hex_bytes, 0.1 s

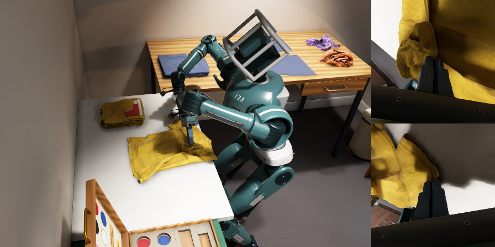R 17 1077 1390, 11 83 -54, -19 55 81, 2. L 63 1063 1188, 15 78 -61, -21 63 75, 3. Base. Camera 1100, 2 63 78, 100 -4 0

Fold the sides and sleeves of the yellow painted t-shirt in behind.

800800800800800800FD58088178017FB812818FC8800800800
